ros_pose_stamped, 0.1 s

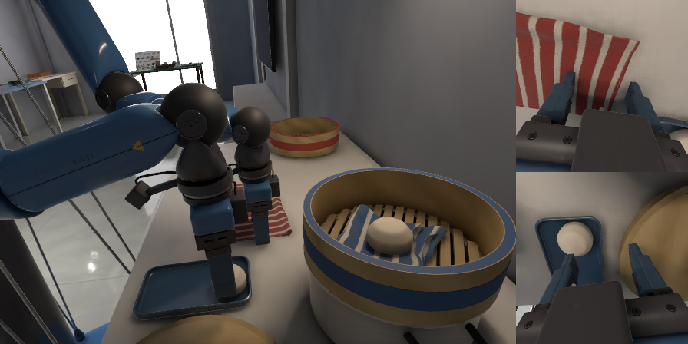R 436 -180 86, 0 0 -100, 21 -98 0, 68. L 488 15 14, -1 4 -100, 10 -99 -4, 68. Base. Camera 512 -518 390, -3 91 -42, 100 -1 -9
right_pose: {position: {x: 0.4358, y: -0.1801, z: 0.0860}, orientation: {x: 0.994, y: 0.106, z: 0.001, w: 0.002}}
right_gripper: {position: 0.0675}
left_pose: {position: {x: 0.4883, y: 0.0149, z: 0.0138}, orientation: {x: -0.998, y: -0.052, z: 0.003, w: 0.022}}
left_gripper: {position: 0.0676}
base: {forward: 0.0000, left: 0.0000, turn_left: 0.000}

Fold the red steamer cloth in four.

right_pose: {position: {x: 0.4357, y: -0.1802, z: 0.0858}, orientation: {x: 0.994, y: 0.106, z: 0.001, w: 0.002}}
left_pose: {position: {x: 0.4881, y: 0.0199, z: 0.0105}, orientation: {x: -0.998, y: -0.052, z: 0.002, w: 0.022}}
left_gripper: {position: 0.0456}
base: {forward: 0.0000, left: -0.0001, turn_left: 0.000}
